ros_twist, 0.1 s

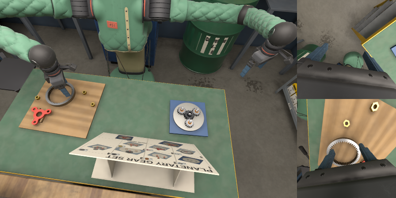R 608 -208 78, 1 0 -100, 90 44 1, 76. L 494 704 130, 0 0 -100, 50 -87 0, 110. Camera 1044 203 746, -50 -1 -86, -4 100 2

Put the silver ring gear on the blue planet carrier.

right_twist: {linear: {x: -0.016, y: -0.089, z: -0.060}, angular: {x: 0.00, y: 0.00, z: 0.00}}
right_gripper: {position: 0.076}
left_twist: {linear: {x: -0.004, y: -0.001, z: 0.003}, angular: {x: 0.00, y: 0.00, z: 0.00}}
left_gripper: {position: 0.110}
